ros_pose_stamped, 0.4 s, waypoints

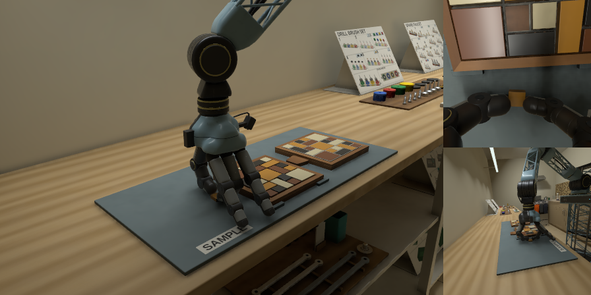R 755 164 17, 0 1 -100, -92 39 0, 14, tips 0 -20 159, 30 123 159, 0 17 161, -30 121 160. Camera 378 738 376, 50 -79 -35, -85 -52 -3
pose: {position: {x: 0.7555, y: 0.1643, z: 0.0170}, orientation: {x: -0.550, y: 0.835, z: 0.002, w: 0.001}}
gripper: {position: 0.0143}
thumb: {thumb_x: 0.0000, thumb_y: -0.0202, thumb_z: 0.1586}
index: {index_x: 0.0303, index_y: 0.1226, index_z: 0.1589}
middle: {middle_x: 0.0000, middle_y: 0.0174, middle_z: 0.1611}
ring: {ring_x: -0.0303, ring_y: 0.1209, ring_z: 0.1604}

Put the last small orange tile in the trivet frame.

pose: {position: {x: 0.7555, y: 0.1644, z: 0.0204}, orientation: {x: -0.550, y: 0.835, z: 0.002, w: 0.001}}
gripper: {position: 0.0124}
thumb: {thumb_x: 0.0000, thumb_y: -0.0201, thumb_z: 0.1571}
index: {index_x: 0.0303, index_y: 0.1204, index_z: 0.1609}
middle: {middle_x: 0.0000, middle_y: 0.0156, middle_z: 0.1586}
ring: {ring_x: -0.0303, ring_y: 0.1207, ring_z: 0.1595}
